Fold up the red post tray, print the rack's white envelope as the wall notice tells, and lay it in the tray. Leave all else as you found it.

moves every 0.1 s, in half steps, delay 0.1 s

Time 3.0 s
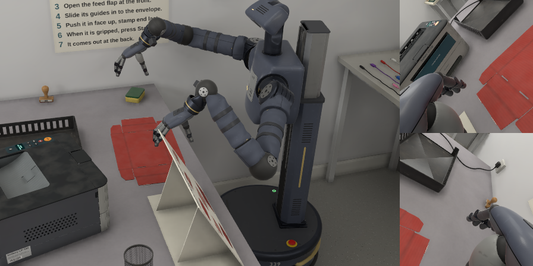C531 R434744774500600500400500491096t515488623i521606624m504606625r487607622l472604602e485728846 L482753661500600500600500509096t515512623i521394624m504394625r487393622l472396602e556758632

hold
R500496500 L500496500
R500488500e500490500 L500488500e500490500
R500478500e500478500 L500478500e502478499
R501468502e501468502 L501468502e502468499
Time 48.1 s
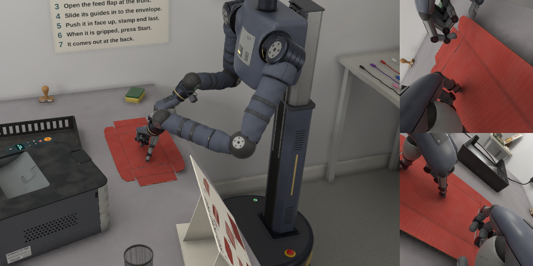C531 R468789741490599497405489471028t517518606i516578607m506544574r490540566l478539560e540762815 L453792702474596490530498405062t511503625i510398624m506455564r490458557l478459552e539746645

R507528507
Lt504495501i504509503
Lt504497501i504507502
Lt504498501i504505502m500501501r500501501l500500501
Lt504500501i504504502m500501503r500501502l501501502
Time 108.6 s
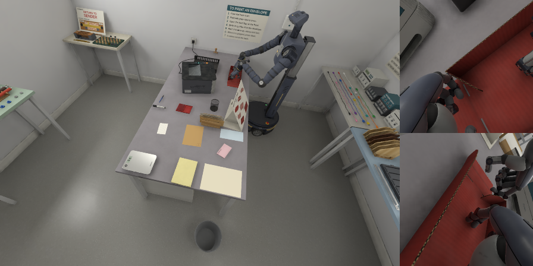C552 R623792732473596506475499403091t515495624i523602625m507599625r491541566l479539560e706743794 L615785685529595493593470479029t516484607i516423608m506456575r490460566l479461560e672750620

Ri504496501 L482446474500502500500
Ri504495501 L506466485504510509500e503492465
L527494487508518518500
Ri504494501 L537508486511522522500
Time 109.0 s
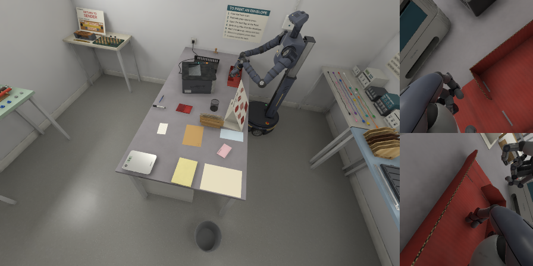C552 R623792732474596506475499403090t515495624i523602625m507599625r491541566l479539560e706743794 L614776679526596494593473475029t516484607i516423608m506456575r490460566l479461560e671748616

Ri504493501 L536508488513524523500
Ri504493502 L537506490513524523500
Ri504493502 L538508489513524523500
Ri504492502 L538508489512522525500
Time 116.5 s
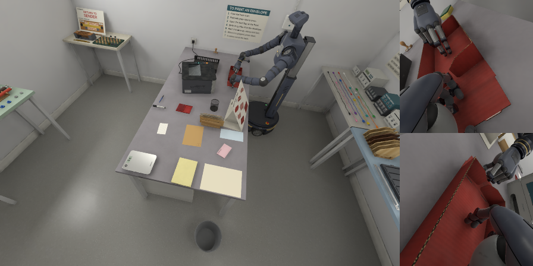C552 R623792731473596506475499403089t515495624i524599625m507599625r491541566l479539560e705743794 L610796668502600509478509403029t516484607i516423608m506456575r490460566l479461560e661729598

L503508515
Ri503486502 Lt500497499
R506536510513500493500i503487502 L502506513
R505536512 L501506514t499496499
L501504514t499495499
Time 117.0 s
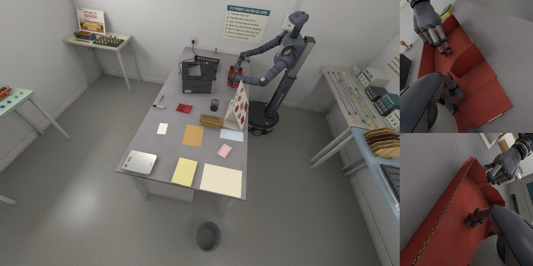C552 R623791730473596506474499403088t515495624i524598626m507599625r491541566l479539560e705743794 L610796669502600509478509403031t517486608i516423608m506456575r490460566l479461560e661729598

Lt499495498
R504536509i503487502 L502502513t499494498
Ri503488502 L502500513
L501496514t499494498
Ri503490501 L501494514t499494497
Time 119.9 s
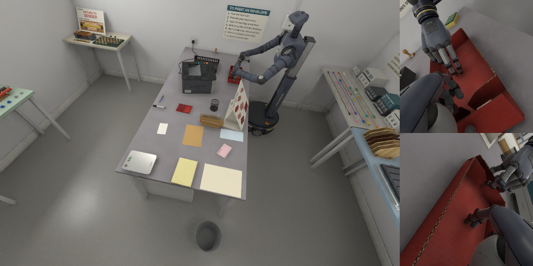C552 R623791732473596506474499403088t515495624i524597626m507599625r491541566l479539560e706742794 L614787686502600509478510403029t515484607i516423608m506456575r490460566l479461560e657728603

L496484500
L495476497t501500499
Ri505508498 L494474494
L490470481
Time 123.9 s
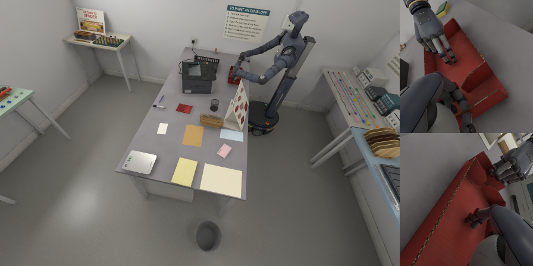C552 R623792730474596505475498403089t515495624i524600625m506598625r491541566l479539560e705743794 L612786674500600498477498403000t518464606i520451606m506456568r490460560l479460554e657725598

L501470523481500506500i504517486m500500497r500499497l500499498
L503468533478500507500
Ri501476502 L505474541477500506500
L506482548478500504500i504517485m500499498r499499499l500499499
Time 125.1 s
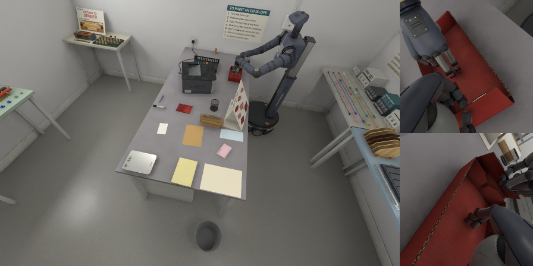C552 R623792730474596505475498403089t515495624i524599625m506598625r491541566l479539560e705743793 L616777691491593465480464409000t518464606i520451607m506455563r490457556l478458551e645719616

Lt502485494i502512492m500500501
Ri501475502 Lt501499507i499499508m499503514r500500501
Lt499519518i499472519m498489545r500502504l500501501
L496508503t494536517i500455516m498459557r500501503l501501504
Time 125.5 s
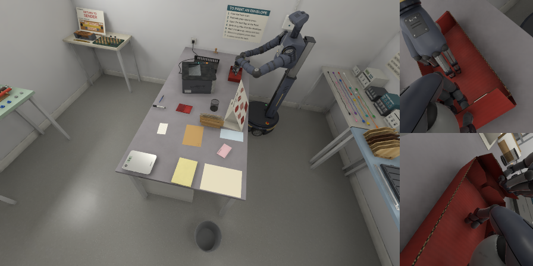C552 R623792730473596505475498403089t515495624i524599625m506598625r491541566l479539560e705743793 L616777691491593465479464409000t518465611i519449614m506459573r490457556l478458551e645719616

Lt497541508i505452505m499442542r500501505l501502506
Lt501527499i505474498m502452516l500501504
Lt501514497i504490498
L496504503498500499500t500506499i502495499m501490500r500500502l500500502
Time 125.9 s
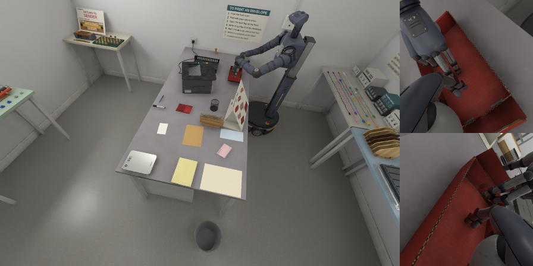C552 R623792730474596505475498403089t515495624i524599625m506598625r491541566l479539560e705743793 L616777691491593465479464409096t516510623i523397625m506398626r490459562l478460557e645719616

Ri501474502 Lr500500502
L496502503r500500502
Ri501474501 Lr500500502l501500501
L497502501t500495501i500502500m500501499r500501502
L496498500505500498500t500485502i500510501m500509500
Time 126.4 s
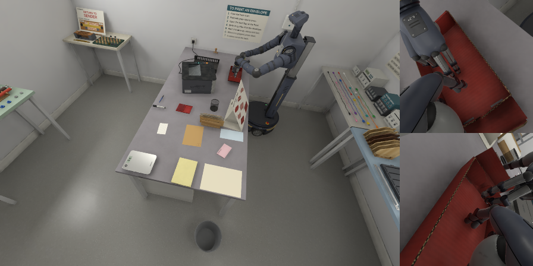C552 R623792730474596505475498403089t515495624i524598626m506598625r491541566l479539560e705743793 L616777691492593465479464409096t515512623i524396625m506394626r490459565l479461559e645719616

L496492500514500496500t500484501i500511500m500511500
L495484497520500493500t500487500i500508499m500512500e507496470
L494478494525500491500t500489500i500508499m500511500
L492476494529500493500t500486500i500511500m500512500
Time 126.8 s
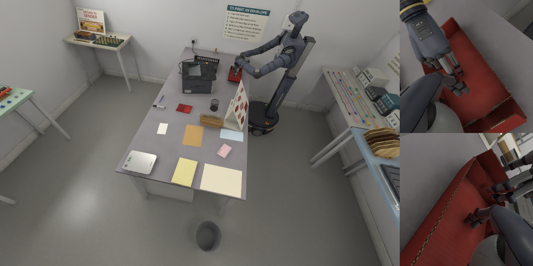C552 R623792729474596505475498403089t515495624i524598625m506598625r491541566l479539560e705743793 L616774690495597476478475406072t515495624i524409625m506408625r490460566l479461559e647719610

L494478490530500491500t500486500i500512500m500512500
L491478486530502491500t500488500i500512500m500512500
L490484481530504491500t500501500m500509500
L487490473530506491500t500491498i499506499m500505498r500500499l500500499
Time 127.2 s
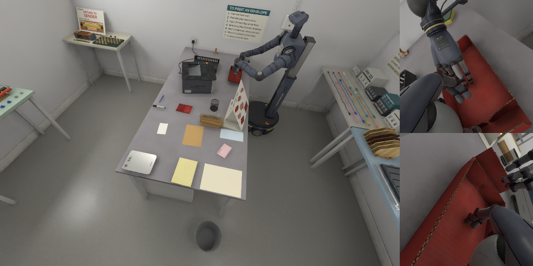C552 R623792729474596505475498403089t515495624i524598625m506598625r491541566l479539560e705743793 L615769688500600499476499403041t515480625i524424625m506423626r490460566l479461559e652721602

Ri501475501 L486492467528508490500t500497500i500504500m500504500r500501500l500500501
L486494463528508490500m500503500r500500501
L487498461528508490500t501490498i500506499m500507499r500500499l500500499
Ri501476502 L485500460526508489500t500501500i500501500m500501500r500500499l500501500
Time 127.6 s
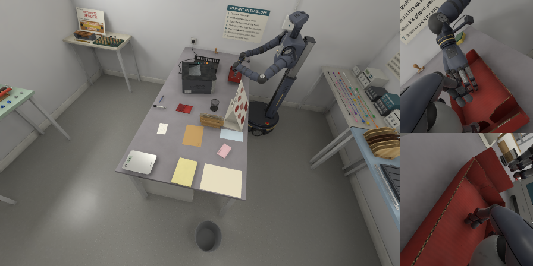C552 R623792729474596505475498403089t515495624i524598625m506598625r491541566l479539560e705743793 L613766681507598521471522407033t515476624i524429625m506429625r490460566l479461560e657723597

L484502462527508487500r499500500
L485508465529508488500r500500501l500500501
L487516466528508490500
L484522466526506489500
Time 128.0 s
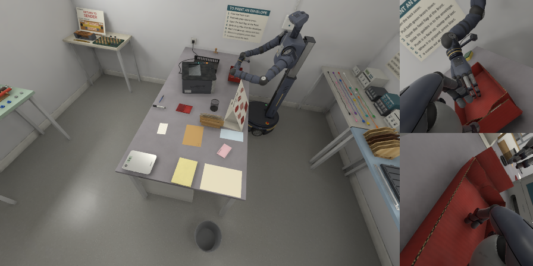C552 R623792730474596505475498403089t515495624i524599626m506598625r491541566l479539560e705743794 L611767673516590541468544416033t515477624i524430625m506429625r490460566l478461560e659727597

L484528466527506487500
L484532471527504487500
L486534475527502487500
Ri500475501 L494534486526494489500
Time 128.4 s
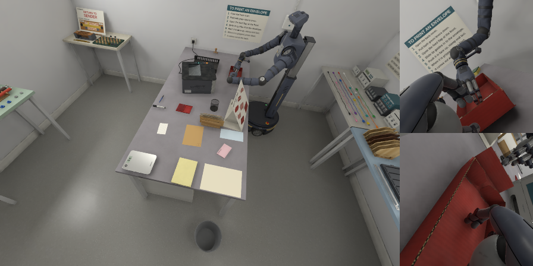C552 R623792730474596505475498403089t515495624i524599626m506598625r491541566l479539560e705743794 L609771667524579557470562427033t515478624i524430625m506429625r490460566l478461560e658730603

L500534500524486490500
L505534512518480492500
L507532522517478493500e530528496
L510530533514484494500
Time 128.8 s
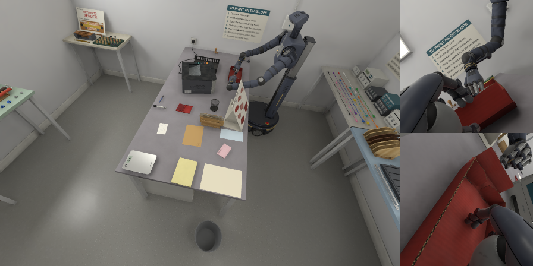C552 R623792729474596505475498403089t515495624i523598625m506598625r491541566l479539560e705743793 L610778667522563574482577439033t515478624i524430625m506429625r490460566l478461560e662737608

Ri501476501 L509528546512492495500
L507520549511498497500
L507510542
L506504535503500499500i500499500
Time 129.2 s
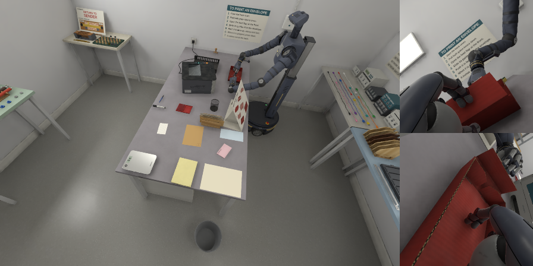C552 R623792730474596505475498403089t515495624i523598625m506598625r491541566l479539560e705743793 L612782676519555581488583446033t515478624i524429625m506429625r490460566l478461560e664742613

L505502532
L504498531m501500500
L503496529
Ri501476502 L503496524496500500500
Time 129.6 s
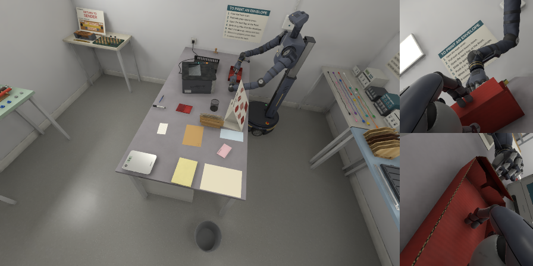C552 R623792729474596505475498403089t515495624i523598625m506598625r491541566l479539560e705743793 L613782682519554582488584447034t515478624i524429625m506429625r490460566l478461560e665743614

L500498521493500501500
L499498518489500503500m500500501
L500500516485500503500
L500500513480500503500
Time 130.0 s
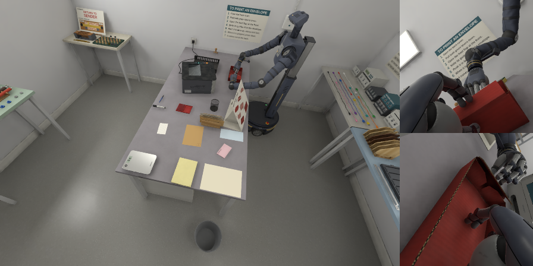C552 R623792730474596505475498403089t515495624i523599625m506598625r491541566l479539560e705743793 L615781686518560578486580441034t515478624i524429625m507429626r490460566l478461560e666743611

L499502511477500506500e497484471
L498502508482500504500t500499500m499500500
hold
hold
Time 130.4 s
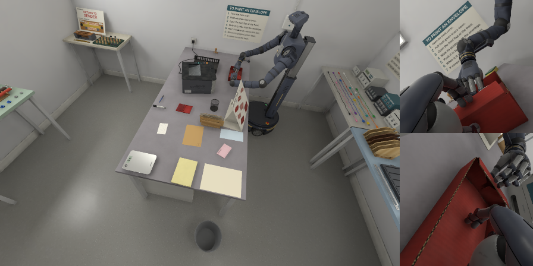C552 R623792730474596505475498403089t515495624i523599625m506598625r491541566l479539560e705743793 L615781688517570569484571431034t515478624i524429625m507429626r490460566l478461560e666741607

Lm500501499
hold
hold
L497504505
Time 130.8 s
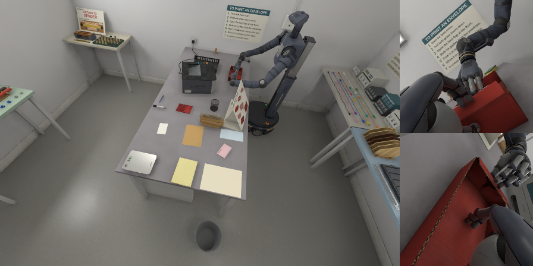C552 R623792730474596505475498403089t515495624i523599625m506598625r491541566l479539560e705743793 L615781688517571569484571431034t515477624i524429625m506429625r490460566l478461560e666741607

Ri502475502
hold
L496504503
hold
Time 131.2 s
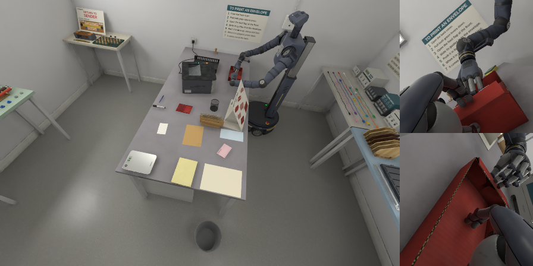C552 R623792730474596505475498403089t515495624i524599626m506598625r491541566l479539560e705743793 L615781688517571569484571431034t515477624i524429625m506429625r490460566l478461560e666741607

Ri501475501 L496504503495500502500i500505500m501500500
L497504505484500505500
L498504508472500505500i500505500
L496504507467500507500t500492498i500502499m499503499r500500499l500500499
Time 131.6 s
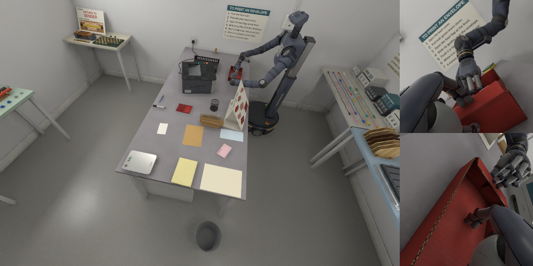C552 R623792730474596505475498403089t515495624i524598625m506598625r491541566l479539560e705743793 L615781688515577563483564426032t515477624i524432626m507429625r490460566l478461560e665739605

L497506505466500509500t500492499r500500498l501500498
L498508504467500507500i499502499m499503499
L496506503469500506500t500497500i499504500m500502500r500499498
Ri500476501 L497506505474500506500t501497500m500503500l500500499e481474492
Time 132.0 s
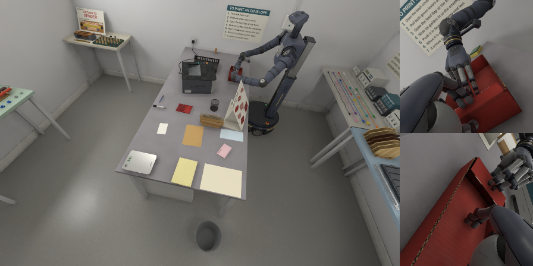C552 R623792730474596505475498403089t515495624i524598625m506598625r491541566l479539560e705743793 L615783688511589544480545413025t515472624i524433625m506431624r490460564l479461558e663735602

L497508505477500506500i500504499
L497508505482500504500i500504499m500502500
L497510505487500502500t500496499i500503499
Ri501476502 L496512503493500501500
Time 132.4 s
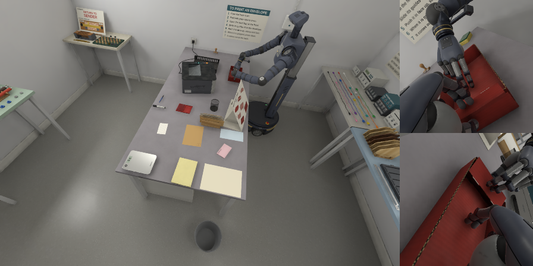C552 R623792730473596505475498403089t515495624i523598625m506598625r491541566l479539560e705743793 L615783688506596527478528407023t515472624i523434625m506433624r490459563l479461557e659730601

L497512501496500500500r500500499
Ll500499499
hold
L496514503496500500500
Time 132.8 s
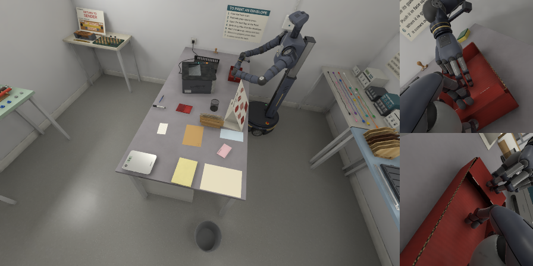C552 R623792730473596505475498403089t515495624i523599625m506598625r491541566l479539560e705743793 L615783688506597525478526406022t515471624i523434625m506433624r490459562l479460557e658729601

L498516504487500502500
L497520505478500504500
L497524505473500504500
L497522505475500505500t500497499m500502500
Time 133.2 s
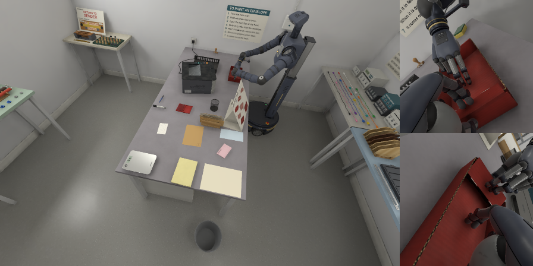C552 R623792730473596505475498403089t515495624i523599625m506598625r491541566l479539560e705743793 L615785689504599515478515404019t515468623i524435625m506434624r490459562l479460556e656727603

L496516503477500506500i500502500m500502500
Ri501475502 L497514501482500504500i500502500
L497512501
Lt500499500i500503500
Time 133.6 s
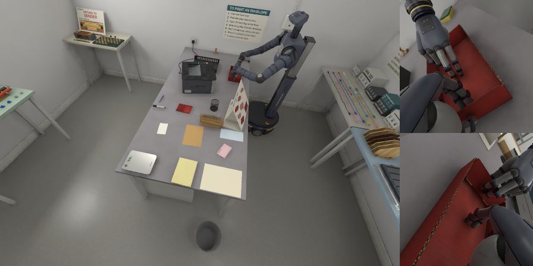C552 R623792730474596505475498403089t515495624i523599625m506598625r491541566l479539560e705743793 L615787689500600500478500403016t515466622i524436625m506435624r490459562l479460556e654726605

hold
R497502501500500500500 L497502501
Ri502475501 Lt500499500m500501500
R496508503 L497504501t500497499i499504499m500503499
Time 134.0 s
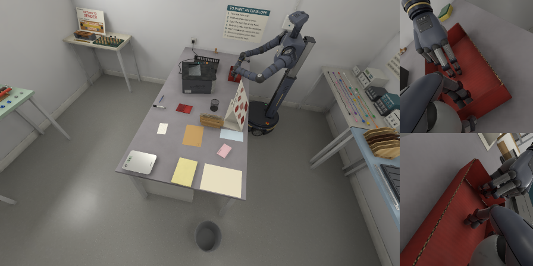C552 R623791730473596503475496403083t515495624i524587627m506598625r491541566l479539560e706743794 L615787689500600500478500403014t516466623i524437625m506435624r490459562l479460556e653726605

Ri501497500 L498502499t500495499i499504499
Ri501502500 Lt500494499i499505499m500503499
Ri501505500 Lt501494498m500504499r500500499l500500499
R504522509509500496500i501509500 L498504499t501493498i499507498m500505499
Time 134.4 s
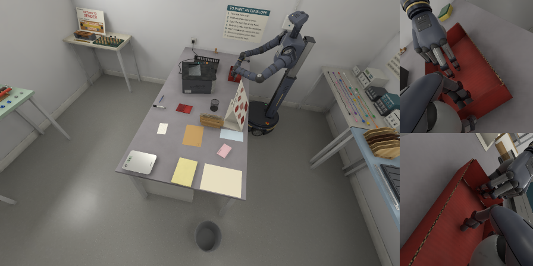C552 R623791730473596504475497403080t515495624i526580627m506598625r491541566l479539560e706743794 L615788689501600500478500403012t515464623i524437625m506437624r490459562l479460556e653726605

R507540517518500492500i501511499 L498506495t501491497i499507498
R508548518521500491500i500513499 L498508492t501490497i499507498m500505498
R506550514i500513499 L497508494500500500500t502489497i499508498m500506498r500500499
Ri501512499 L496508495t502490497i499510498m500507498l501500499
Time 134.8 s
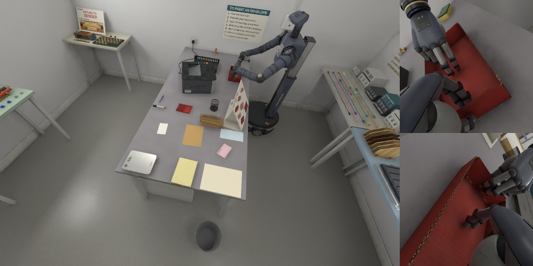C552 R624791731474596508475502403084t515495624i524589626m506598625r491541566l479539560e705742794 L615788688500600500478500403010t515462622i523438625m506438624r490459561l478460556e654726605

Ri502512499 Lt502489496i499511497m499508497
Ri502513498 Lt502488496i498511497m499509497
R499548502i502513498 Lt503486495i498511496r499499499
Ri503514497 Lt503485495i498511496m500509497l500500499
